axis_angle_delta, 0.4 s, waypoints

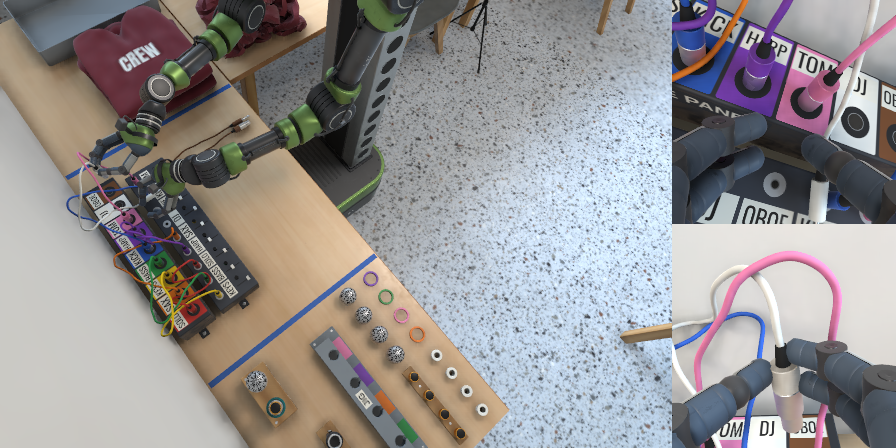R 750 -12 997, 98 1 -20, 2 -100 5, 10, tips 0 -15 144, 12 9 146, -12 15 146. L 713 88 882, 72 -4 -70, 18 -95 24, 22, tips 0 20 145, 12 -19 147, -12 -19 147. Base. Camera 697 696 2020, -29 -22 -93, -77 63 9

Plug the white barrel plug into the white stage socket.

right position: 0.0 0.0 0.0; rotation: 0.99 0.07 0.12 0.2; gripper: 0.0; thumb: 0.0 1.7 -0.8; index: 0.0 -1.5 -0.7; middle: 0.0 -1.4 -0.6
left position: -0.5 -2.3 -1.3; rotation: -0.44 0.89 0.12 17.7; gripper: 2.2; thumb: 0.0 0.1 0.1; index: 0.0 0.0 0.0; middle: 0.0 0.0 0.0
base: 0.0 0.0 0.0
